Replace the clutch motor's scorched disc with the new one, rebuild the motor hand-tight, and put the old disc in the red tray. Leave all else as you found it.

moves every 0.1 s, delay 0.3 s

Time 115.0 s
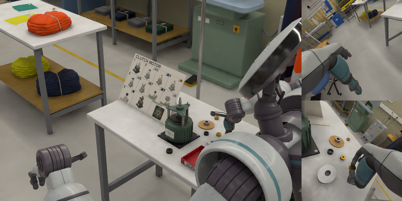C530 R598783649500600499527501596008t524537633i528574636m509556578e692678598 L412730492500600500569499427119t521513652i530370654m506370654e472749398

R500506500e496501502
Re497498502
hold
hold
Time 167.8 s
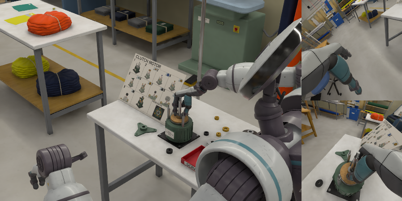C530 R535755663475594477432500574014t522531653i524576655m509556578e669680609 L412730491500600500569500427119t521513652i530370654m506370654e472749398

R500500500500499500500t501508498i501494498
R500499501t500499500i500499500
R500499501500501500500i500501500
R500499500500501500500
R500498500500499500500t500500499i500501500
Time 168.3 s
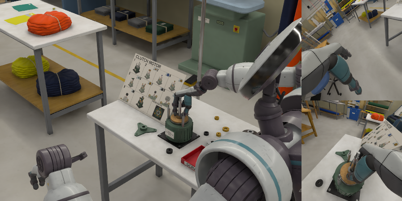C530 R535755663475594476432500573015t522531653i524576655m509556578e669680609 L412730492500600500569500427119t521513652i530370654m506370654e472749398

R500488500t500499500i500502500
R500475500t500495500i499507500m500500502
R500459500t499493500i498512499m500499507
R500449500t500496500m500498509e506482500
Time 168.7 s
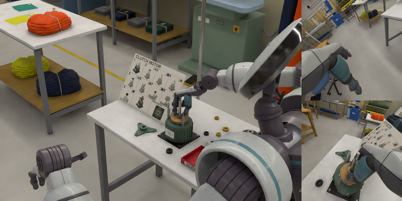C530 R535754663475594476431500573018t522528653i524578655m509556578e669680609 L412730491500600500569500427119t521513652i530370654m506370654e472749398

R501442500t499500500i499505500m499499509e506480500
R507442501t500502500m499500507e509482498
R528462500t500503500m500501505e525488490
R550484501e539491483
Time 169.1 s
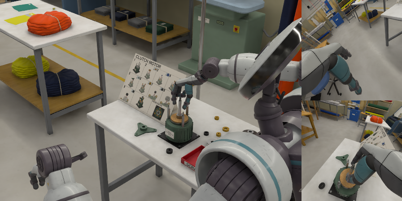C530 R535737663475594477432500573028t522523653i522589654m509554586e671675609 L412730492500600500569500427119t521513652i530370654m506370654e472749398

R564499501e549493476
R566499501
R565500501
R563502501
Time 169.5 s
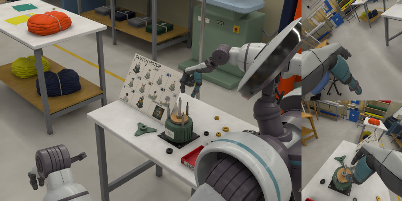C530 R549723663476594477432500573026t522526653i522590655m509554592e681669605 L411730491501600500569499427119t521513652i530370654m506370654e472749398

R562506501499500500500
R562510501
R559521501
R554530501
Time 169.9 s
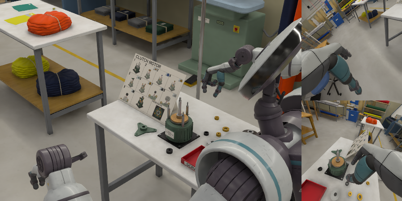C530 R577723663475594477432500573025t522526653i522590655m509555592e700666594 L412730491500600500569500427119t521513652i530370654m506370654e472749398

R546542501
R537549501
R527557500
R519560500500501500500
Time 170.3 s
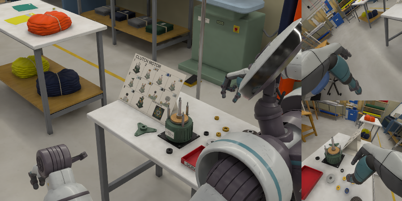C530 R601733664475594477432500573025t522526653i522590655m509555592e713663582 L412730491500600500569500427119t521513652i530370654m506370654e472749398

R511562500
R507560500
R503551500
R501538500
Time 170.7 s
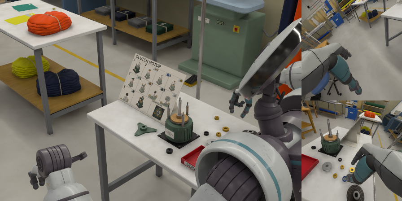C530 R611757664475594477432500574025t522526653i522590655m509555592e715663581 L412730491500600500569500427119t521513652i530370654m506370654e472749398

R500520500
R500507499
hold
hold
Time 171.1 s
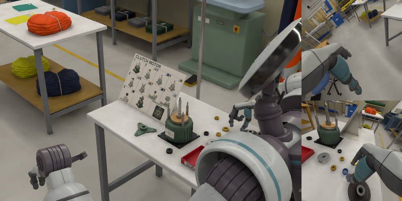C530 R612777664475594477432500574025t522526653i522590655m509555592e710668586 L412730492500600500569500427119t521513652i530370654m506370654e472749398

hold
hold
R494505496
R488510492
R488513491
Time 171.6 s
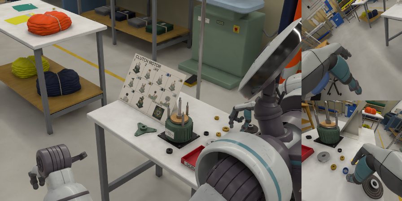C530 R612777664475594477432500574025t522526653i522590655m509555592e709668586 L412730492500600500569500427119t521513652i530370654m506370654e472749398

R492513494
R496514497
R498513499
R500508500
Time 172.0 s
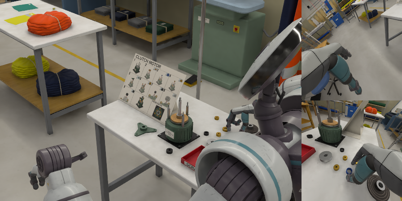C530 R609781661475594477432500574025t522526653i522590655m509555592e708670587 L412730492500600500569500427119t521513652i530370654m506370654e472749398

hold
Ri500501500
hold
Rt499501500i500498500
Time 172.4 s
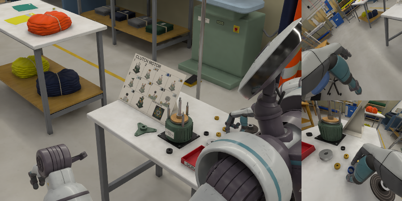C530 R608785661475594477432500574025t522526653i522589655m509555592e706672588 L412730492500600500569500427119t521513652i530370654m506370654e472749398

Rt499505500i500495500
hold
Rt500505500i501494500
Rt500505500i501495500
R500502500t500505500i501495500
Rt499506500i500495500
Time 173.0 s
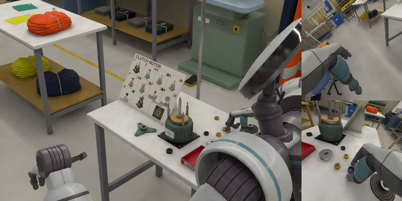C530 R608785661475594477432500574021t522529654i522585655m509555592e706672588 L412730491500600500569500427119t521513652i530370654m506370654e472749398

Rt499506499i500495500
Rt499507499i500495500
Rt499507499i500497500
Ri501496499
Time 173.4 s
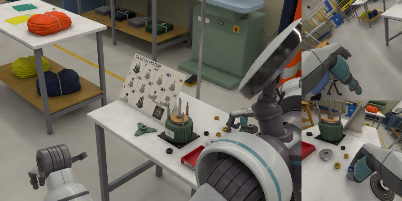C530 R608785661475594477432501574014t522532654i523580655m509555592e706672588 L412730491500600500569500427119t521513652i530370654m506370654e472749398

Rt500510497i501491497m500500497
Rt501514496i502487496m500499496
R499497500
R499490500t501515496i502488496m500500496
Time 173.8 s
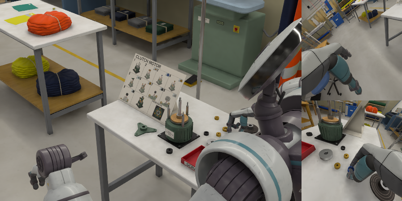C530 R608785661475594477432500574012t522534654i523578655m509555592e706672588 L412730491500600500569500427119t521513652i530370654m506370654e472749398

R500479501t500512497i501489497m500500496
R501473500t500508498i501493498m500500496
R500480500t500506499i501494499m500500496
Rm500500496
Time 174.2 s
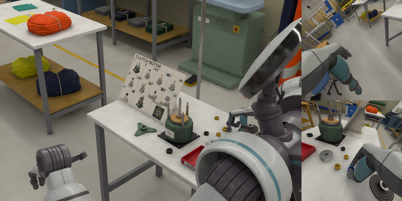C530 R608782661475594477432500574010t522535653i524577655m509554587e707671588 L412730492500600500569500427119t521513652i530370654m506370654e472749398

hold
R500501500m500501498
R500498500
R500487499
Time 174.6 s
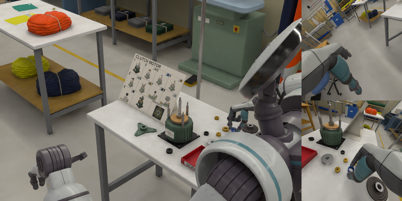C530 R608776661475594477432500574011t522535653i524577655m509554582e709668586 L412730491500600500569500427119t521513652i530370654m506370654e472749398

R500475500
R499459500
R495448501
R490441501t501508499i501493498
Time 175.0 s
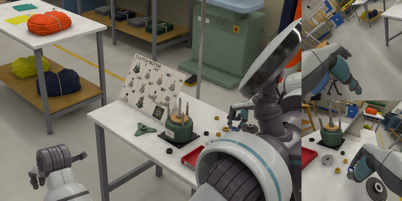C530 R608773661475594477432500574011t522535653i524577655m509555581e710668585 L412730492500600500569500427119t521513652i530370654m506370654e472749398

R483440500t501509498i501492497m500500499
R473443501t501508499i501493498
R464448502t501509498i501492498
R454457502t501510498i501490498
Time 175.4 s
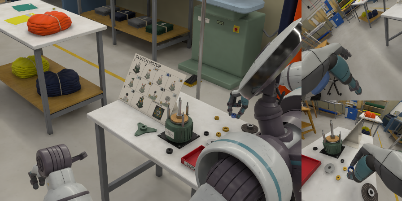C530 R605751661475594477432500574011t522535654i524577655m509555581e714663581 L412730491500600500569500427119t521513652i530370654m506370654e472749398

R447466503t501511497i502489497m500501499
R441476502t501512497i502487496
R438484503t501508498i501492498e463512530
R436492502t501506498i501494498
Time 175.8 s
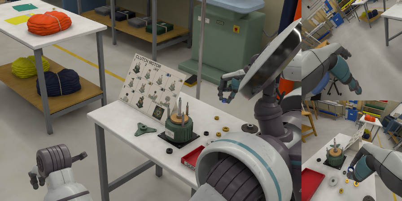C530 R589730661475594477432500574011t522535654i523577655m509555580e711663584 L412730491500600500569500427119t521513652i530370654m506370654e472749398

R435496502m500499501
R437501502t500508498i501492498
R439502502t500510498i501491498
R449501501t500511498i501490497m500500499
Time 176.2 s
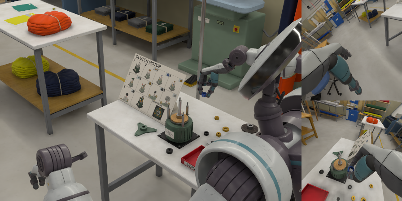C530 R563724662475594476432501573012t522535653i524577655m509556579e696669597 L412730492500600499569499427119t521513652i530370654m506370654e472749398

R462500501501500500500t501512498i502488497
R481500500t501513497i502487496
R494500500t501509498i501491498
Rt501506499i501494499
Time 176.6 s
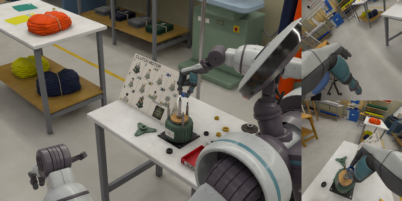C530 R539724663475594476432501573011t522535653i523577655m509555579e676674607 L411730492500600499569499427119t521513652i530370654m506370654e472749398

Rm500500501
R500501500i501493498
R500506500m500500502e500499500
R501512500e500500500
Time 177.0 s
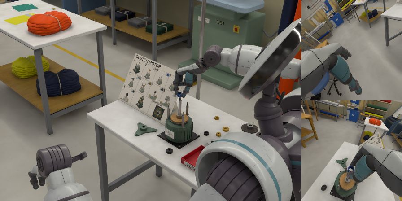C530 R536724663475594476432500573011t522535654i523578655m509555579e672675609 L412730492500600500569500427119t521513652i530370654m506370654e472749398

R501516500e500502500
R501519500
R500521500
R500525500
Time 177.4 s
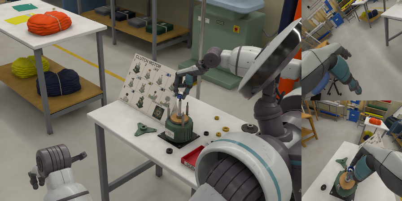C530 R536727663475594476432500573011t522535654i523577655m509555580e672675609 L412730491500600500569500427119t521513652i530370654m506370654e472749398

R500529500
R500530500
R500529500
R500527500
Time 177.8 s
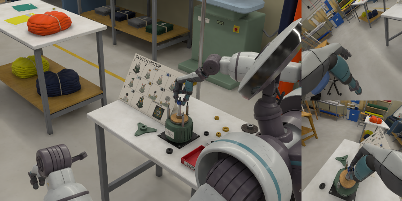C530 R536737663475594476432500573011t523535654i523577655m509555581e672677609 L412730491500600500569500427119t521513652i530370654m506370654e472749398

R500521500e498503500
R500514500
R500506500
hold
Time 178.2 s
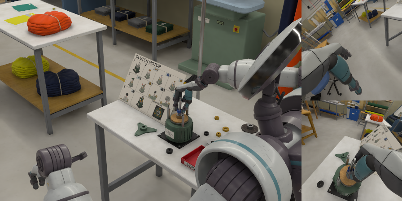C530 R536749663475594476432501573011t523534654i523577655m509555581e671682608 L412730492500600500569500427119t521513652i530370654m506370654e472749398

Rt500508498i501493498
Rt500510498i501491498m500500499
Rt500508498i501493498
R500500500t500503500i500498500
R500499500t500499500i500501500m500500501
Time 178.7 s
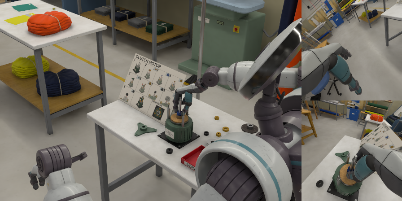C530 R536751663475594477432500573011t523535654i524577655m509555580e670682608 L412730491500600500569500427119t521513652i530370654m506370654e472749398

Rm500500501
Rt500499500i500501500
Rt500499500i500501500
R500498500500499500500t500497500i499503500
R500486500t500494500i499508500m500500502
R500472500t500492499i499510499
